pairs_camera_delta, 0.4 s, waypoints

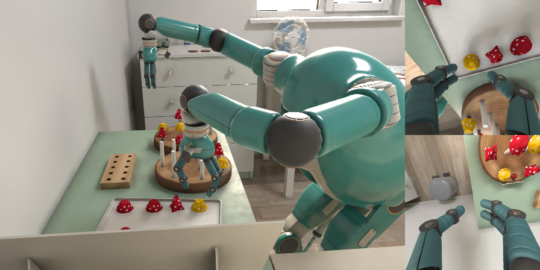R -205 -211 1418, 2 93 37, -3 37 -93, 28, tips 0 -23 146, 12 22 146, -12 22 146. L -11 134 908, 2 93 36, -92 -12 37, 55, tips 0 37 146, 12 -35 147, -12 -35 147. Base. Camera 528, -1 -93 -37

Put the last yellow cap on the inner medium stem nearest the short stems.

R: grip=+1 thumb thumb_x=+0 thumb_y=-1 thumb_z=+0 index index_x=+0 index_y=+0 index_z=+0 middle middle_x=+0 middle_y=+0 middle_z=+1 | L: position x=+0 y=+6 z=-2 rotation rx=+0.0 ry=-0.9 rz=-0.4 thumb thumb_x=+0 thumb_y=-1 thumb_z=+0 index index_x=+0 index_y=+0 index_z=+0 middle middle_x=+0 middle_y=+0 middle_z=+0 | base forward=+0 left=+0 turn_left=+0.0
